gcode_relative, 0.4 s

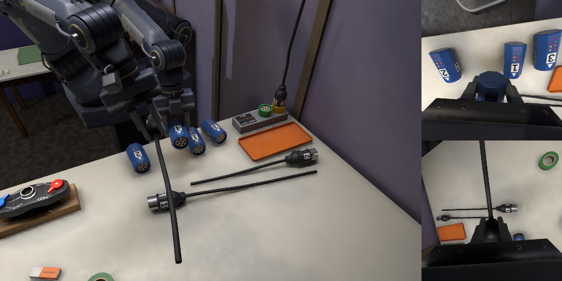R 597 -163 249, 35 19 -92, -31 -90 -31, 23. L 467 -40 99, 17 -6 -98, 36 93 0, 50. Camera 1047 -342 646, -60 44 -67, 59 81 1

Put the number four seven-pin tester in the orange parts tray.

T1 G91 G1 X-12.1 Y35.3 Z-11.5 A6.7 B-0.8 C-11.9 S0.0
T2 G91 G1 X-0.6 Y56.0 Z31.8 A-0.9 B-2.9 C-14.0 S40.6
